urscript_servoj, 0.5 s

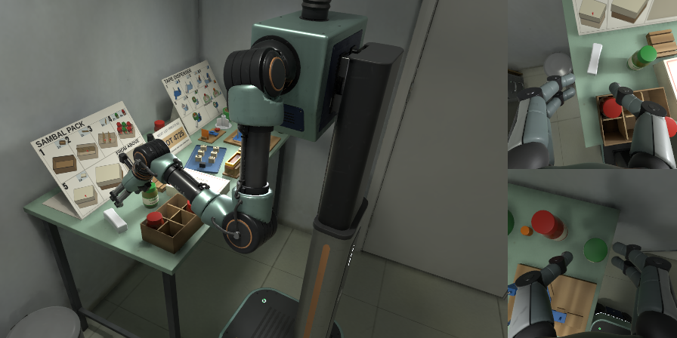R joints 2 54 62 33 -58 145, 417 -738 135, 17 -43 -89, -93 -37 0, 58, tips 0 -38 145, 12 37 146, -12 36 146. L joints -15 14 122 14 -71 90, 462 261 186, 57 -8 -82, -14 -99 0, 50, tips 0 34 145, 12 -33 147, -12 -33 147. Torso joints 836. Base. Camera -255 844 847, 39 -75 -54, -87 -49 6
servoj([0.0351, 0.9403, 1.0866, 0.5845, -1.0098, 2.5223]) # right
rq_move(139) # right
set_thumb([0.000, -0.038, 0.145]) # right
set_index([0.012, 0.037, 0.146]) # right
set_middle([-0.012, 0.036, 0.146]) # right
servoj([-0.2643, 0.2431, 2.1373, 0.2437, -1.2444, 1.5666]) # left
rq_move(155) # left
set_thumb([0.000, 0.034, 0.145]) # left
set_index([0.012, -0.033, 0.147]) # left
set_middle([-0.012, -0.033, 0.147]) # left
set_torso([0.836])
set_base([0.000, 0.000, 0.0000])

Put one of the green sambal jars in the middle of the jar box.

servoj([0.0869, 0.9243, 1.0185, 0.5595, -1.0012, 2.5072]) # right
set_index([0.012, 0.037, 0.147]) # right
set_middle([-0.012, 0.037, 0.146]) # right
rq_move(154) # left
set_index([0.012, -0.032, 0.147]) # left
set_middle([-0.012, -0.034, 0.147]) # left
set_base([0.000, 0.000, -0.0001])
